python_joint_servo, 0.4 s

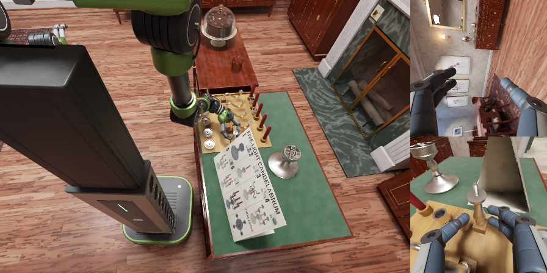R joints 17 2 54 -71 -77 -127, 246 -469 856, -75 -42 -50, -49 87 0, 32, tips 0 -25 146, 12 24 146, -12 24 146. L joints 14 -19 140 0 -81 0, 501 326 1232, 95 24 -18, -17 -4 -98, 80, tips 0 49 146, 12 -48 147, -12 -48 147. Torso joints 824. Base. Camera -368 -304 1817, 53 -1 -85, 2 -100 2
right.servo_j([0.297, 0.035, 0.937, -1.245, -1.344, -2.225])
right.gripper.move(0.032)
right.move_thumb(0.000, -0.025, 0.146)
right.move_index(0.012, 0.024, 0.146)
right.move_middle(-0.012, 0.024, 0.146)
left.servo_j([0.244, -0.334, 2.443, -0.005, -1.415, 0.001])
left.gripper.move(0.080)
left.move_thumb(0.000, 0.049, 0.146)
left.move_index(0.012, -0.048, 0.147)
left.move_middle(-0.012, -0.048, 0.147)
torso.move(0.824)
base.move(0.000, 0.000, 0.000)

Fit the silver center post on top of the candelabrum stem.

right.servo_j([0.307, 0.031, 0.933, -1.253, -1.334, -2.220])
right.gripper.move(0.017)
right.move_thumb(0.000, -0.017, 0.146)
right.move_index(0.012, 0.016, 0.146)
right.move_middle(-0.012, 0.017, 0.146)
left.move_index(0.012, -0.048, 0.146)
left.move_middle(-0.012, -0.048, 0.146)
